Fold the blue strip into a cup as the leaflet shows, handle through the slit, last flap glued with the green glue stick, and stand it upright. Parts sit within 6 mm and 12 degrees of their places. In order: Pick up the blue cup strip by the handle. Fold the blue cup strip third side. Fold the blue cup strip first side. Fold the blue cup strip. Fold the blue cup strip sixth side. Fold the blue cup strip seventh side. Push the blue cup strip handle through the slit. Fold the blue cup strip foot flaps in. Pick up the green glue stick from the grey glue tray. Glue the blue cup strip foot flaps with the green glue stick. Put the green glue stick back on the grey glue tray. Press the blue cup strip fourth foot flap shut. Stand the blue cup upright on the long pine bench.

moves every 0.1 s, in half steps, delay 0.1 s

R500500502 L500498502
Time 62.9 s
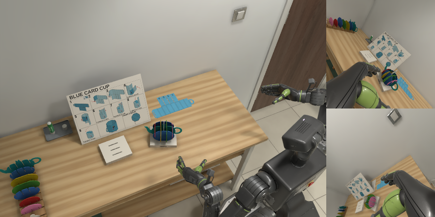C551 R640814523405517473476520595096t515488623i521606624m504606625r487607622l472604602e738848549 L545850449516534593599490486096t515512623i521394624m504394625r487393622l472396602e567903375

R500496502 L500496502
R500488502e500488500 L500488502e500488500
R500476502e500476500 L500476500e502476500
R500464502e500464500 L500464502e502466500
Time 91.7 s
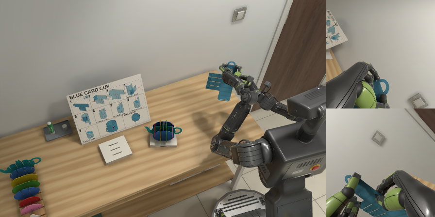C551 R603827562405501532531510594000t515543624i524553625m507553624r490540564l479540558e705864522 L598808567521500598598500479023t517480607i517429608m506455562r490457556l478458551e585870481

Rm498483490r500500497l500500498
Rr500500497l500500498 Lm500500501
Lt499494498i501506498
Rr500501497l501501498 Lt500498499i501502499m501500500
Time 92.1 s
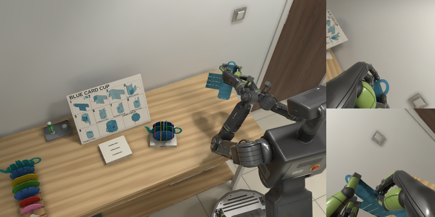C551 R603827562405501532531510594000t515543624i526551625m507553625r490540560l479540555e705864522 L598808567521500598598500479023t517480607i517428608m506455562r490457556l478458551e585870482

Lt500501500i500499500m500500499
Rl500501498 Lt499504500i499497500
Lt498506501i499494500
Rt506535480r499501499l500501498 Lt499507503i499492503m500501505r500501504l500502504
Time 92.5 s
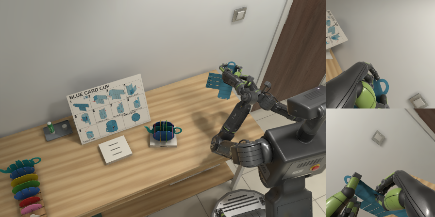C551 R603827562405501532531510594000t515543624i526551625m507554625r490541558l479541552e705864522 L598808567521500598598500479026t516482607i516427608m506455562r490457556l478458551e585870482

Lt499504502m500502507l500501503
Lt499502502i499497502m500502508r500502507l501502506
Rr500501499 L499496494t499504505i499495507m500500506r500500504l501500503
L497486480t499511513i499485514m500499505r500500504l500500503e480492505
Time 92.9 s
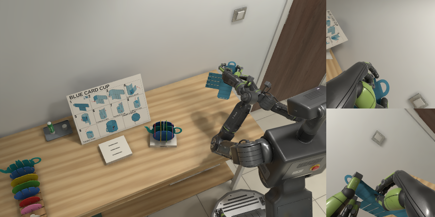C551 R603827562405501532531510594000t515543624i526551625m507553625r490542557l479542551e705864522 L598808567521500598598500479034t515487610i515419611m506457570r490459562l478460556e585870481

L495474466t499521513i500479512r500500502l500500502e461480512
L496450470t498520507m500500502r500500502e452458531
L497432480t501513501i501492500e452434547
L501424490t501506499i501496499r500501501l501500501e455422553
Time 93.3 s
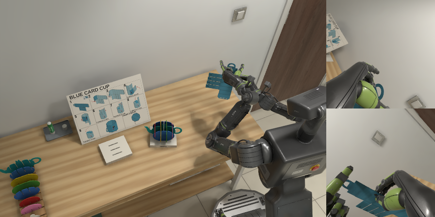C551 R603827562405501532531510594000t515543624i526551625m507554625r490542556l479542551e705864522 L597800562521500598598500479067t514509624i515397624m506456574r490459565l478460558e579865485

R504498497504500501500 L505430493498500502500r500501501e460422546
R512496496525496502500 L511446494492506515500e464432531
R520492495547490503500 L515462494484514531500l500501501e466448517
R524492497559488504500e551532462 L519474493478520544500e463452509
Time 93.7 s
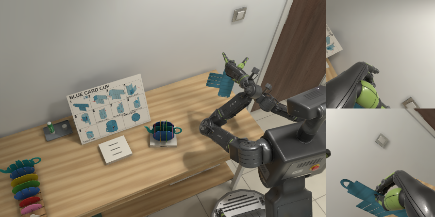C551 R605826561404496529529498596000t515543624i526551625m507553625r490542556l479542551e708865521 L599788561524506597597507476071t515513623i516396624m506457574r490460566l479460559e570849494

R523492495561488503500e529554435 L520482495477522548500e462450505
R521494495557490504500e505562421 L520488495477520548500e466452503
R520492495553490504500e472566403 L520492495476520546500e472454504
R516492496549492505500e424570378 L520494495480518541500e478458503
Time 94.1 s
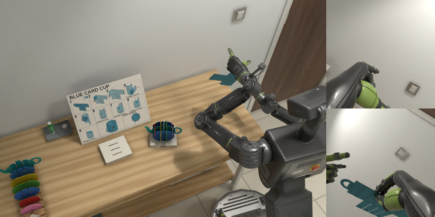C551 R609824560403484517522458588000t515543624i526551625m507553625r490542556l479542551e715874510 L604786560531532589584534458071t515513623i516396624m506457574r490460566l478461560e562838496

R514498498541494502500e380556368 L516496496483514533500e482464503
R512506500532494499500e378528395 L516498496484514531500
R518498497537494503500e416504448 L518498497485514533500
R520496497547492503500e458492500 L522500499479518539500
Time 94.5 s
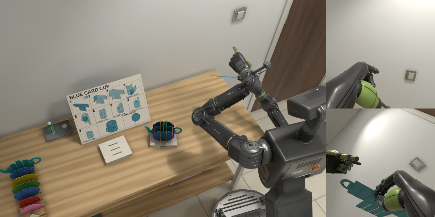C551 R612824560402480506518434573000t515543624i526551625m507554625r490542556l479542551e695885486 L607787559530552580568548444071t515513623i516396624m506457574r490460566l478461560e558830497

R524490499555490504500e492486542 L528502498475520548500
R526488498559490504500e518480566 L532506497473522552500
R526490496561488503500e532474582 L530510498475522550500
R524490497561488503500t507535480i493482491r500501499e537464590 L524518497479518539500
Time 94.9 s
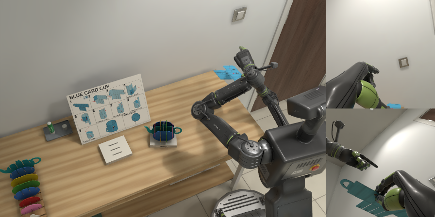C551 R616823559403479490515410542000t515543624i526551625m507554625r490542556l479542551e692882492 L612789559518574565539555426071t515513623i516396624m506457574r490460566l478461560e557819498

R522490497561488503500e540454593 L518528497486512526500
R521488495561488503500e540444593 L512542496494506513500
R520490495555490502500e532444580 L506554497
R512492496533494501500e517462548 L502560498
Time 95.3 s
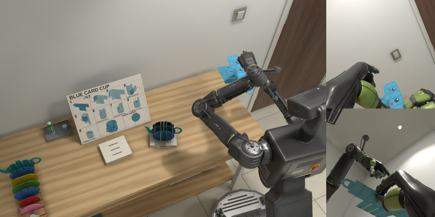C551 R621821558405485473516401499000t515543624i524552625m507553625r490543556l479542551e700873512 L615797558509582557523554419071t515513623i516396624m506457574r490460566l478461560e557817499

R504496497 L500558498
L499534496
L501510496
hold
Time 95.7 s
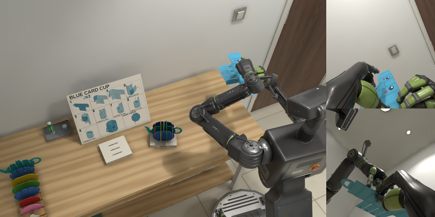C551 R622821558405487470517402491000t515543624i524552625m507553625r490543556l479542551e703868517 L615807558509581557524554419071t515513623i516396624m506457574r490460566l478461560e555825496

hold
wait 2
Lm500500501
Li503498500m499499514
Li506498500m498483537
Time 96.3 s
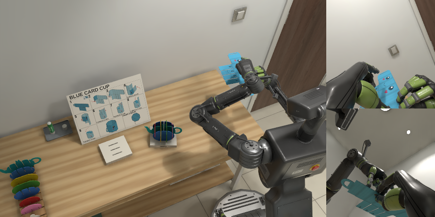C551 R622821558405487470516402491000t515543624i524552625m507553625r490543556l479542551e703868517 L615807558509581557524554419071t515513623i516396624m506457574r490460566l478461560e555825496

Li507499500m499459547
Li505500500m501446534
Lm502458513
Lm501475501
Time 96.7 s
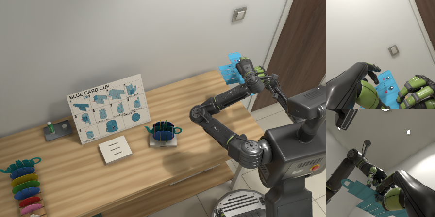C551 R622821558405487470516402491000t515543624i524552625m507553625r490543556l479542551e703868517 L615807558509581557524554419090t515513623i523395624m505420624r490460566l478461560e555825496

Lm500488500
Lm500494500
L501508490506500501500
L503524479517502506500
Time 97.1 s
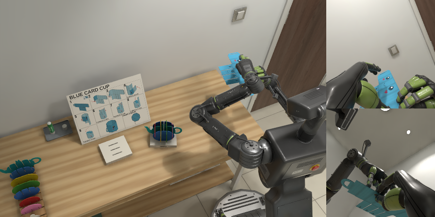C551 R622821558405487470516402491000t515543624i524552625m507553625r490543556l479542551e703868517 L615807558509581557524554419096t515513623i523394624m506394625r490460566l478461560e555825496

L503530479517504506500
L501526490
L500520500502500500500
L501518504
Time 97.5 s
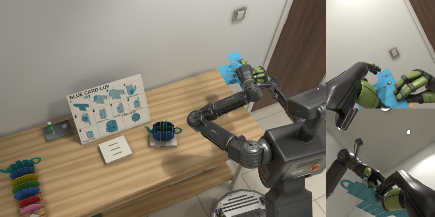C551 R622821557405487470516402491000t515543624i524552625m507553625r490543556l479542551e703868517 L615812555508576565521562424096t515513623i523394624m506394625r490460566l478461560e552831492

L499516506
L497516510
L496512513
L494508515
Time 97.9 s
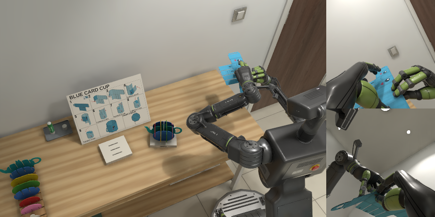C551 R622821558405487470516402491000t515543624i524551625m507553625r490543556l479542551e703868517 L615816557509576565521562424096t515512623i523394624m506394625r490460566l478461560e552834490

L494504517t500499500
L496502517
L498500512
L499498506
